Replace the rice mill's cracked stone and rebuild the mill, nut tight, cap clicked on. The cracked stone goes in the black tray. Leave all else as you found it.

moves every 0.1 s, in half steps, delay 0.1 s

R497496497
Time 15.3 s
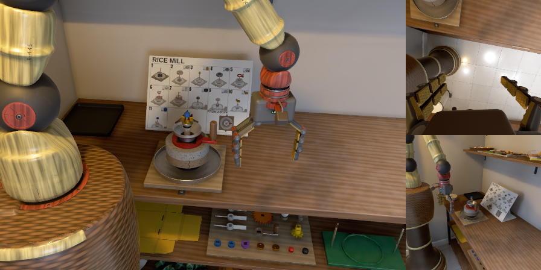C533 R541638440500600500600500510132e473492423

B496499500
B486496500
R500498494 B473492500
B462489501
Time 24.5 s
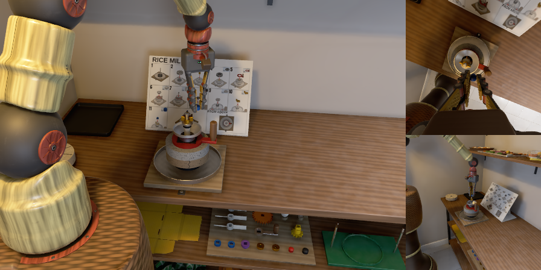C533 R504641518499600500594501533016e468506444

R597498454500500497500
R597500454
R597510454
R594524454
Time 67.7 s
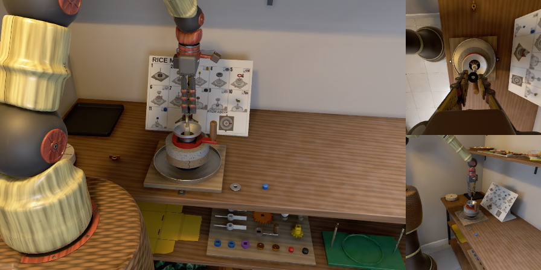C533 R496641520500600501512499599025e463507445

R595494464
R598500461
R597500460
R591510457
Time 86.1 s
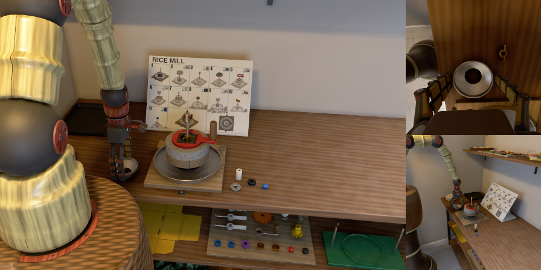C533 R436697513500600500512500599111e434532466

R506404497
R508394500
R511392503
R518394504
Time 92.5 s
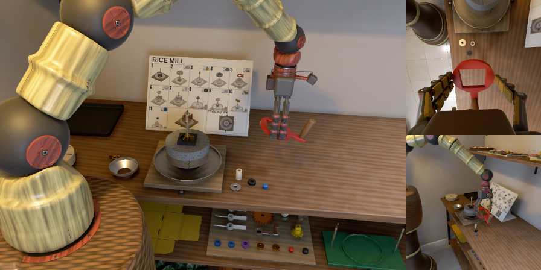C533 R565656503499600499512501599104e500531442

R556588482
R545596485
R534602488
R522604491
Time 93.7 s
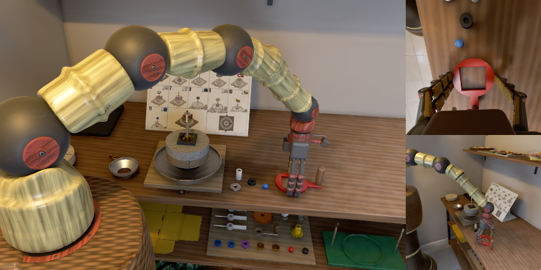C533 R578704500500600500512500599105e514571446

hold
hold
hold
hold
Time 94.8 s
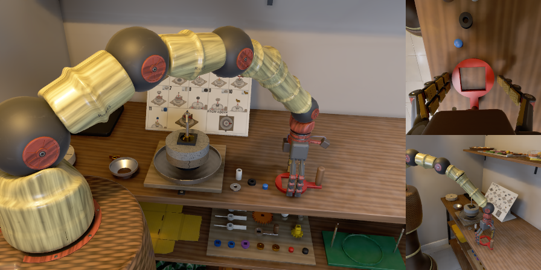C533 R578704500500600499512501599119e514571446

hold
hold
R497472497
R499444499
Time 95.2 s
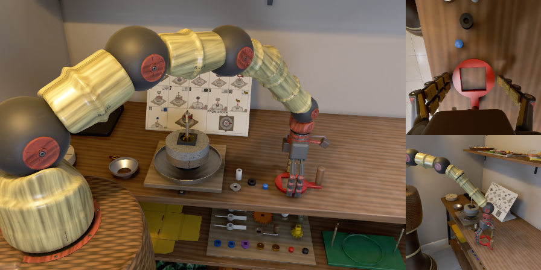C533 R578704500500600499512501599119e514569446

R497410500
R491396497
R486386500
R480386503
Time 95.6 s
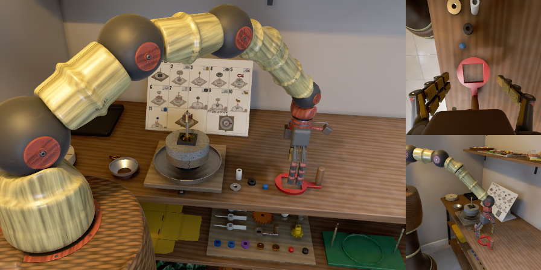C533 R577686500500600500512500599119e511553444

R472386506
R465390508501500501460
R452396509500500503460
R441400513499500501460
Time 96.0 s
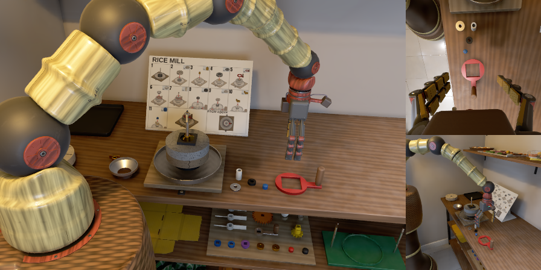C533 R571664502500600501512499599119e503535442

R428410517
R418422519499500501462
R407438522
R401450525
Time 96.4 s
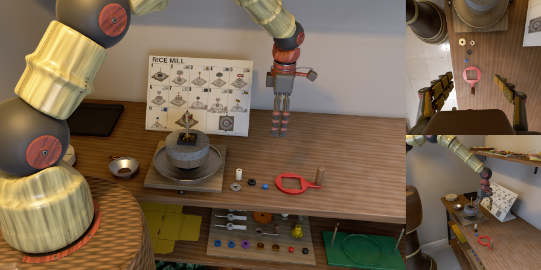C533 R556646506501600500512500599096e492520441

R394464526
R392474526
R390486528
R390492528
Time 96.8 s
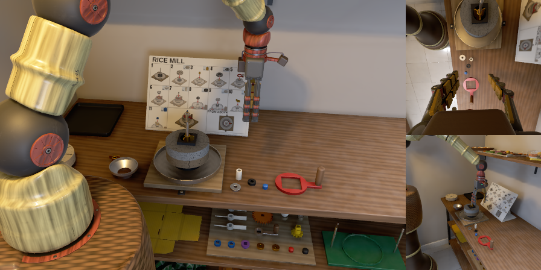C533 R534640512500600500512500599078e479512442

R389496526
R390496525
R390496525
R392498526
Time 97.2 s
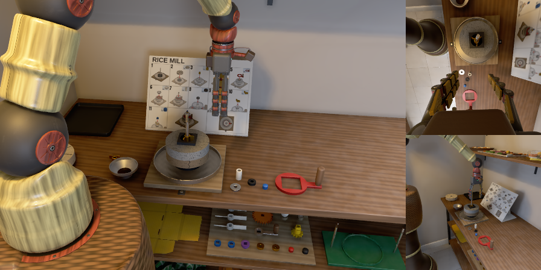C533 R514640517500600500512500599078e471509444

R396510525
R409526523
R441558513
R477584503
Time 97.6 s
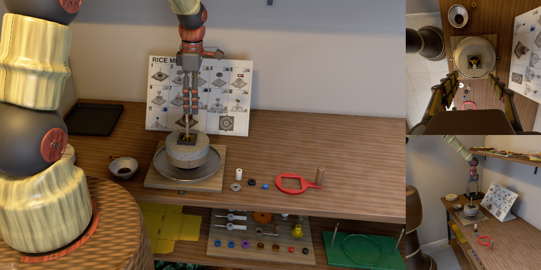C533 R491644523500600500512500599078e460510449

R498598496
R501594496
R500576497
R498558496
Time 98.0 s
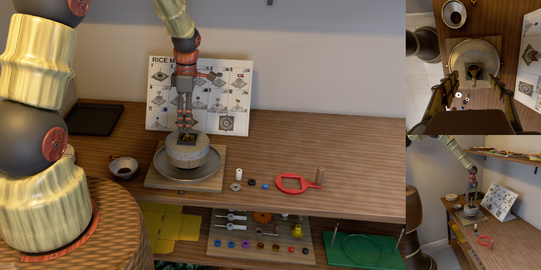C533 R490664524499600499512501599078e463521456

R498542496
R498530496
R500514497
hold
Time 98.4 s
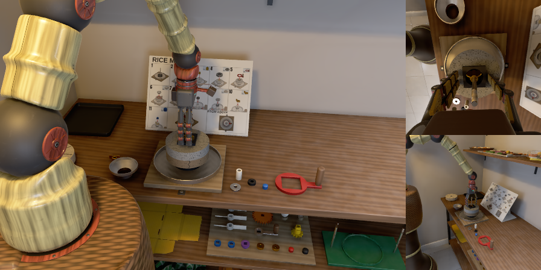C533 R490673524499600500512501599078e464526459

R499496499
R497496497500500500460
R497498497500500500460
R499496499501500499460
hold
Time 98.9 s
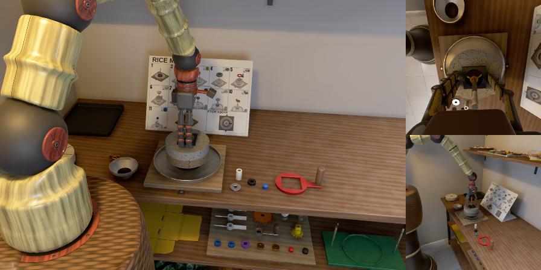C533 R490674524499600500512500599077e464526459

R497496497500500500460
R498496496500500500460
R498498493500500500460
R498498493500500500490
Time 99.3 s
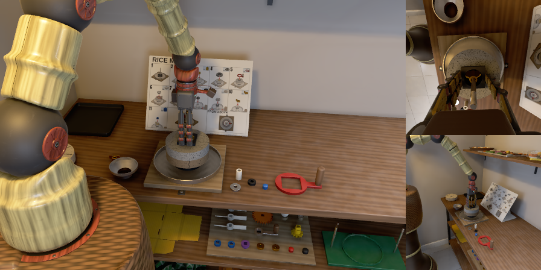C533 R490673524500600500512500599061e464525459

R497498494500500500490
R497498494500500500490
hold
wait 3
R498474493
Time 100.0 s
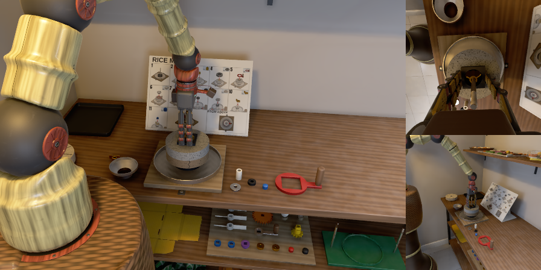C533 R490673524500600500512500599061e464525459

R497446494
R500414497
R500394497
R500384497
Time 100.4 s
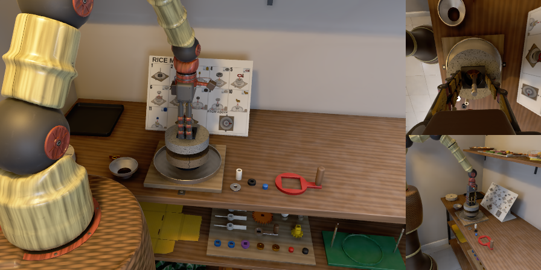C533 R490661524500600500512500599061e462517453

R500388497
R500394503
R504404504
R523412508
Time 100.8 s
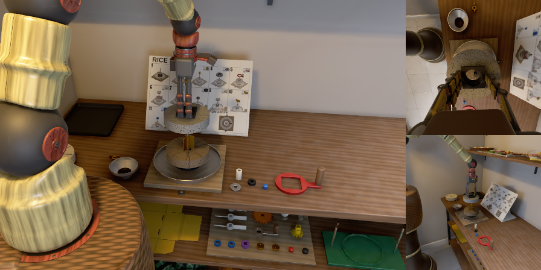C533 R490642523500600500512500599061e459507446

R548428507
R579452510
R601474508
R612486510
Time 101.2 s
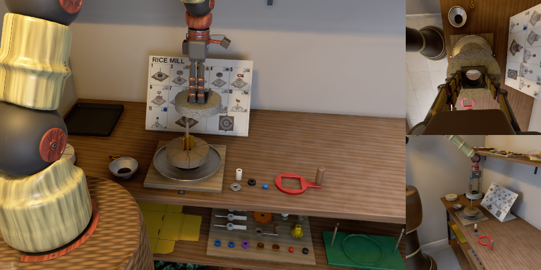C533 R502633525499600500512501599061e463506445

R609490510
R606496511
R602508506
R596526506
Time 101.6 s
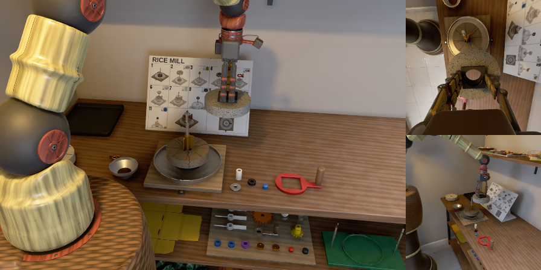C533 R526635527499600499512501599061e475513448

R588546507
R572566506
R558578503
R542588502
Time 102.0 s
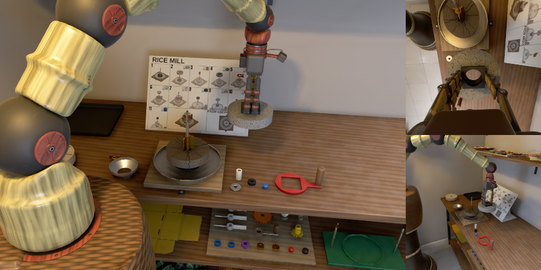C533 R545651529499600500512501599061e489532454

R531590502
R521594501
R514596500
R508594500
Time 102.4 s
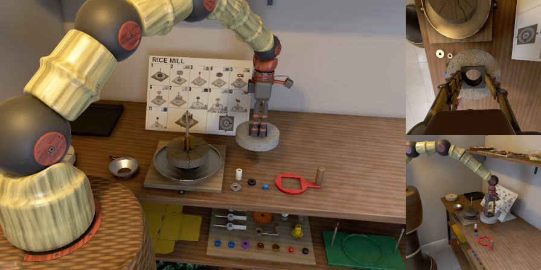C533 R552673530499600500512500599061e495549458

R504588498
R500566500
R497544497
R496522499
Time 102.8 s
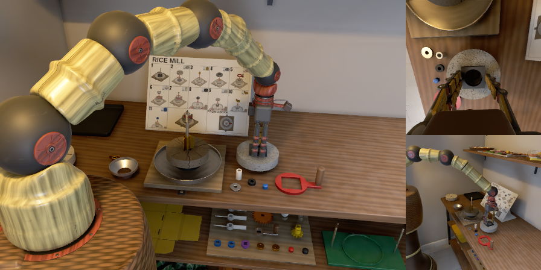C533 R553691530500600500512500599061e498562460

R494520497500500500516
R497508500
R499498499
hold
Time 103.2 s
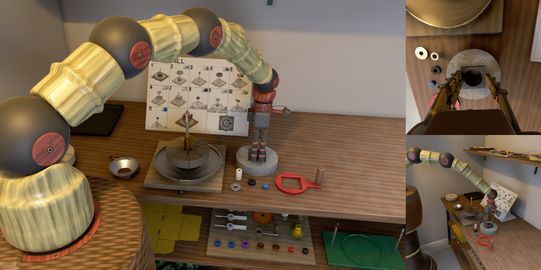C533 R552694530500600500512500599061e498566461

hold
hold
hold
hold
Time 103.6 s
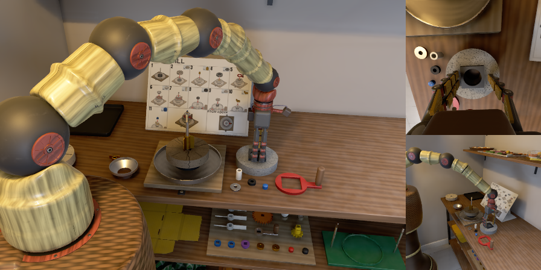C533 R553694530500600500512500599077e498566461

hold
hold
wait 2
R497474497
R497448497
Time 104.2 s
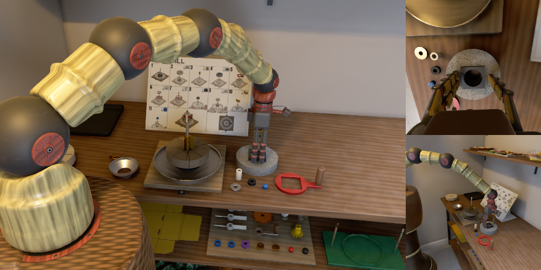C533 R552694530499600500512500599077e498565461

R496418499
R491404495
R489392497
R483392498
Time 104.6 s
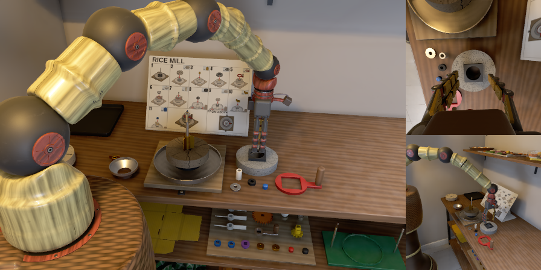C533 R552678530500600500512500599077e495550458

R473394496
R465396494499500501476
R452400493
R439410491
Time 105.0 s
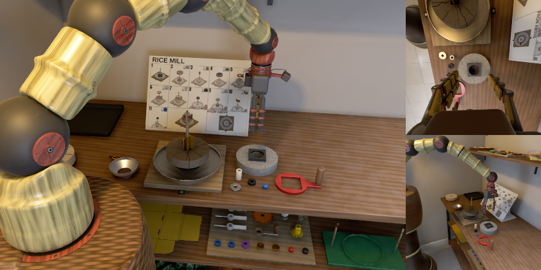C533 R546656529500600500512500599077e489533454

R425424492
R412438491
R402456489
R396472487
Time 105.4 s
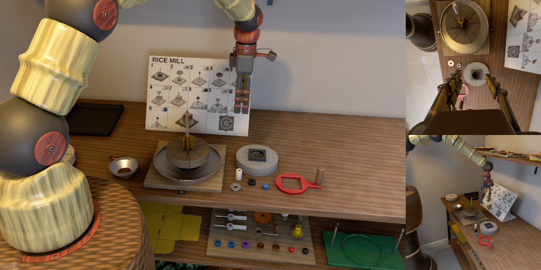C533 R530642528500600500512500599054e478518450

R394486487
R394492489
R394496487
R396502487
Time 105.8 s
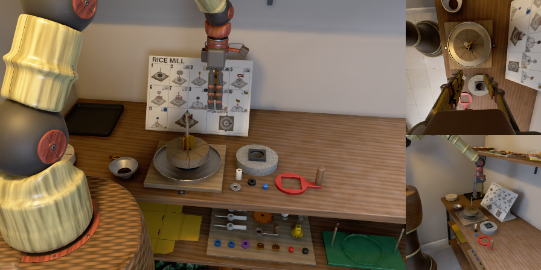C533 R508640526500600500512500599053e467510448

R409520488
R426544490
R457568492
R486578497
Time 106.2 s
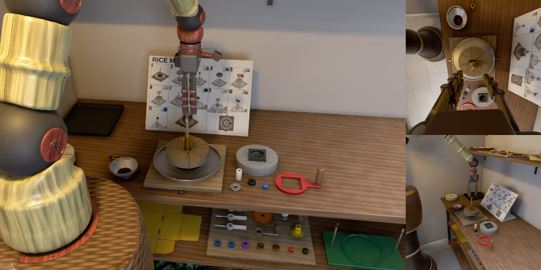C533 R491647524500600500512500599053e461511450

R500566497
R500542497
R497518494
hold
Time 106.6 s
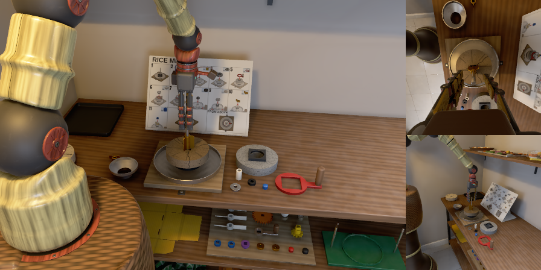C533 R490659524499600499512501599053e462517453

hold
hold
hold
hold
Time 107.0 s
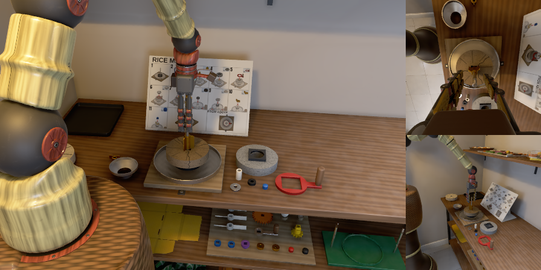C533 R490660523499600500512500599053e462517454

hold
hold
hold
R499502499501508499500
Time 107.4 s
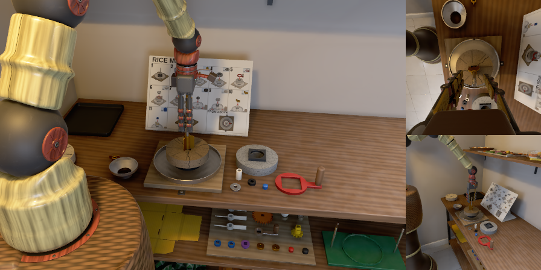C533 R490660523499600500512500599053e462517454

R499510499501518499500
R497518497500528500500
R499520499500534500500
R499522499500538500500
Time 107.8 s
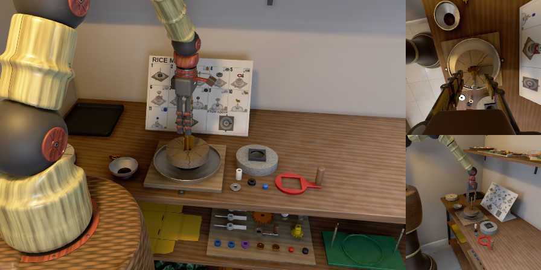C533 R490664524499600500530500595053e463519455

R499522499501536499500
R499522499501530499500
R497522497500522500500
R497526497500512500500
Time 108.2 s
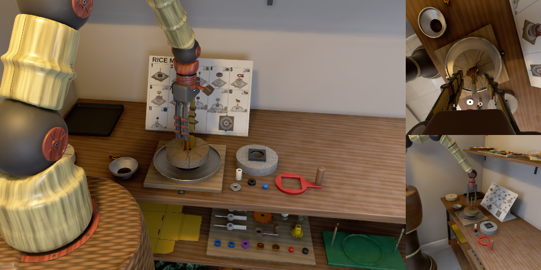C533 R490669524500600500551500586053e464523457

R500528497
R498518496
hold
hold
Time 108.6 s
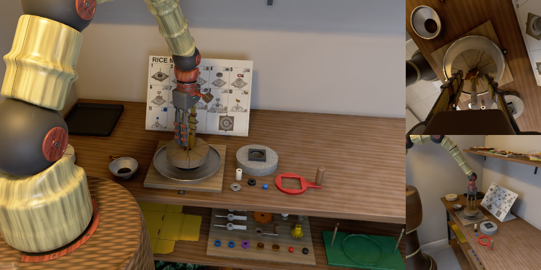C533 R490674524500600500552500585053e464526459

R497494497500500500460
R499496499500502500460
R499496499500500500460
hold
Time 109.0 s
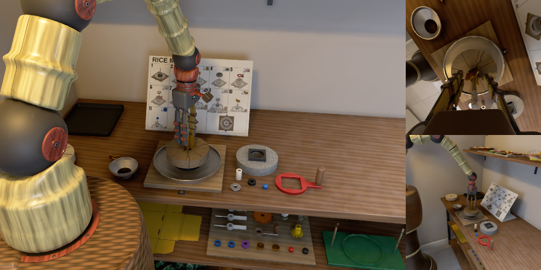C533 R490674524500600500552500585048e464526459

R497496497500500500460
R497496497500500500460
hold
hold
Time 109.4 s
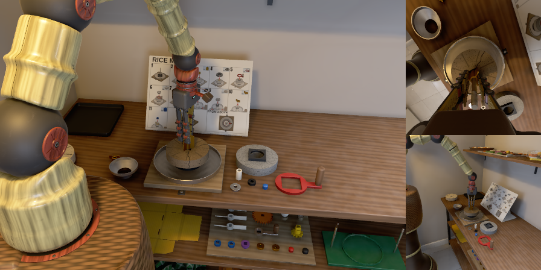C533 R490673524500600500552500585018e464526459

hold
hold
hold
hold
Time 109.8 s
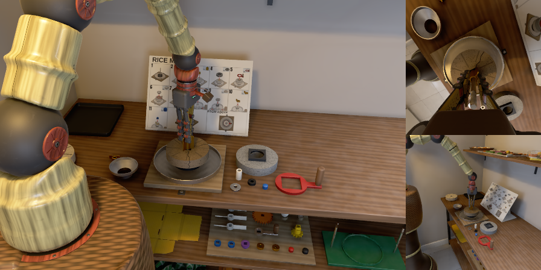C533 R490673524500600500552500585017e464526459

R497474494
R497450494
R497426494
R498416496
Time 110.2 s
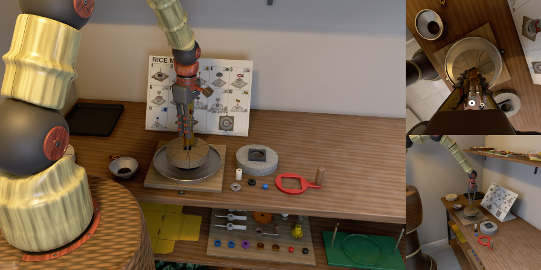C533 R490665524500600500552500585017e463520455

R498410496
R498410496
R498410496
R494412497
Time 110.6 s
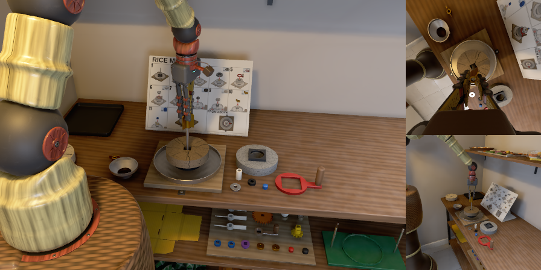C533 R490647524500600500552500585017e460510449

R484418502
R469428506
R437452520500500500500
R413474533
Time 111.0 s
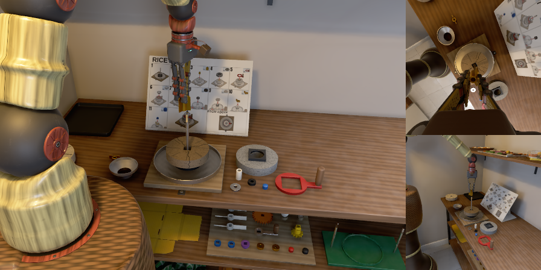C533 R484633526500600500552500585017e455503445

R399492536
R399498536
R403510532
R407524527
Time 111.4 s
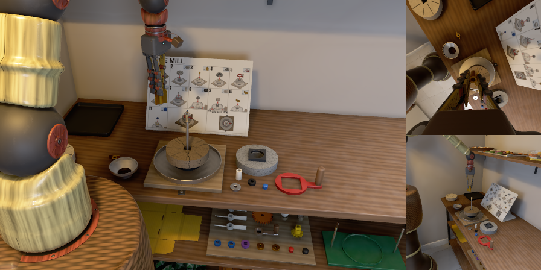C533 R463634534501600499552500585017e446505449

R416546524
R427564524
R444582518
R456592514
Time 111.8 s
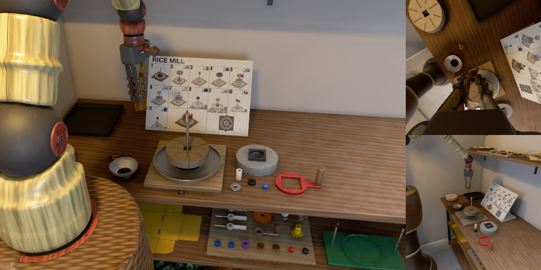C533 R447647539500600499552501585017e439513457

R468596508
R476598505
R484600502
R490602502
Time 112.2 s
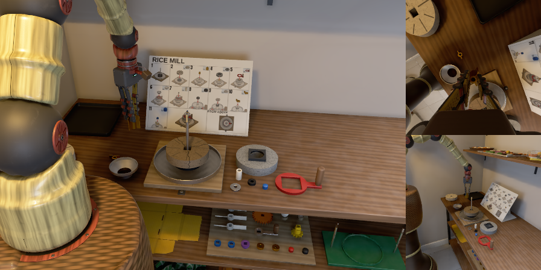C533 R441669541500600499552501585017e437526466

R494598500
R499592499
R500570497
R500548497
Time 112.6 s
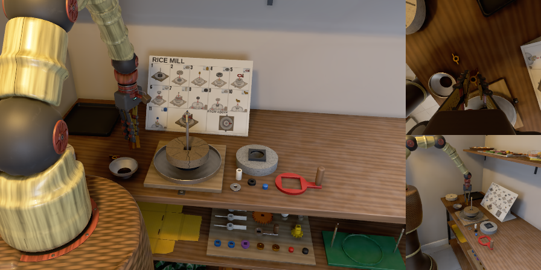C533 R440688541500600499552501585017e436539473

R500530497
R501522496501500501536
R501510499
R501502499
